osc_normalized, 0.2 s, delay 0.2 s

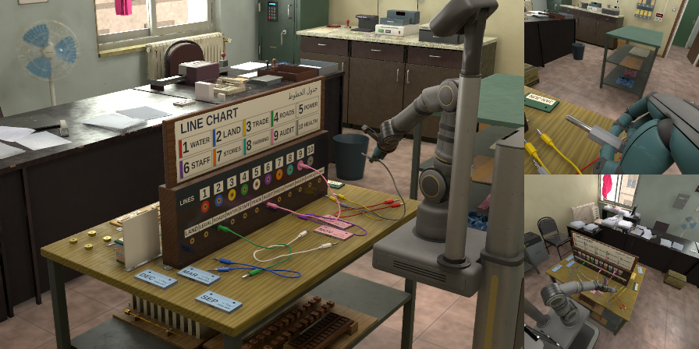R 398 -199 201, 57 0 -82, 0 -100 0, 2, tips 14 29 89, 16 49 91, 6 38 53. Base. Camera -739 1845 942, 59 -74 -32, -79 -62 -1

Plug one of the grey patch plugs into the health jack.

[0.192, 0.138, -0.145, -0.004, 0.089, 0.006, 1.00, 0.008, -0.001, 0.007, 0.007, 0.006, -0.006, 0.000, 0.000, 0.000, 0.000, 0.000, 0.000]
